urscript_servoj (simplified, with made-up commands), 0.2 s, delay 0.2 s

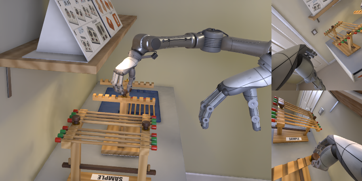R joints 82 48 -73 67 100 -53 -12, 829 -202 310, 0 -1 -100, 70 71 -1, 22, tips 15 31 134, 25 70 135, 6 70 135, -11 68 132. L joints 22 85 8 131 80 -89 46, 519 430 461, 0 0 -100, -100 0 0, 104, tips 9 10 133, 25 -112 135, 6 -113 135, -11 -113 131. Torso joints 892. Base. Camera 717 1145 755, 4 -95 -31, -100 -7 6
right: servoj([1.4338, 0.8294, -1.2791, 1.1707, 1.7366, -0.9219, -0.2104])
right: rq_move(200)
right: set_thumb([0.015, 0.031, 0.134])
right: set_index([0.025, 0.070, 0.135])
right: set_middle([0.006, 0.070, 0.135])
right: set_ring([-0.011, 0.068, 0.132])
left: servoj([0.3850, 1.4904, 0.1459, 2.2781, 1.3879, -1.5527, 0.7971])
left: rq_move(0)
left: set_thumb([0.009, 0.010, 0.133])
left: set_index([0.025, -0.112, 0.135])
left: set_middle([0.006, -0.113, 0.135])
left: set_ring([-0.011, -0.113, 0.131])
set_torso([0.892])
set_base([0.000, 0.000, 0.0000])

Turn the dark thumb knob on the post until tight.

right: servoj([1.5183, 0.8771, -1.5390, 1.4273, 1.1931, -0.9014, 0.9668])
right: rq_move(243)
right: set_thumb([0.018, 0.061, 0.123])
right: set_index([0.023, 0.052, 0.129])
right: set_middle([0.006, 0.062, 0.132])
right: set_ring([-0.011, 0.066, 0.132])
left: servoj([0.3966, 1.4946, 0.1410, 2.2725, 1.3944, -1.5554, 0.7959])
set_torso([0.888])
set_base([0.000, 0.000, -0.0002])
